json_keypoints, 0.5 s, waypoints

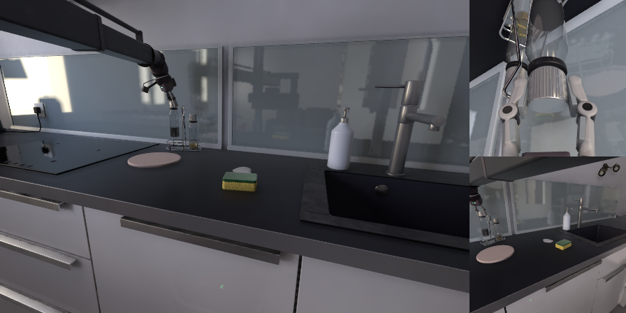R 1136 222 1132, 30 -20 -93, 56 83 0, 32. Camera 212 -385 1174, 92 31 -26, 32 -95 2
{"arm": {"points": [1099.9, 245.5, 1243.6, 1121.6, 200.2, 1131.6, 1150.4, 243.0, 1131.8]}}

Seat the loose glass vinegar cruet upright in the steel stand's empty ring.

{"arm": {"points": [1100.1, 244.9, 1226.0, 1130.5, 212.8, 1113.9, 1141.7, 229.4, 1114.0]}}
